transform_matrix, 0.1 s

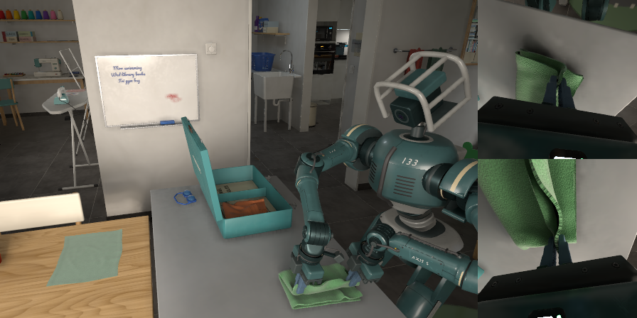R 520 69 826, 8 -17 -98, 19 97 -15, 6. L 355 112 823, 4 -33 -94, 18 93 -32, 6. Base. Camera 1034 718 1550, -41 -84 -36, -90 44 0
right matrix: -0.978 0.192 0.080 0.520 0.176 0.970 -0.169 0.069 -0.110 -0.151 -0.982 0.826; gripper: 0.006
left matrix: -0.982 0.182 0.042 0.355 0.157 0.929 -0.334 0.112 -0.100 -0.322 -0.942 0.823; gripper: 0.006
base: 0.000 0.000 0.000

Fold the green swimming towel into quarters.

right matrix: -0.978 0.192 0.080 0.521 0.175 0.968 -0.182 0.077 -0.112 -0.164 -0.980 0.813; gripper: 0.004
left matrix: -0.984 0.173 0.033 0.357 0.148 0.915 -0.375 0.121 -0.095 -0.364 -0.926 0.810; gripper: 0.005
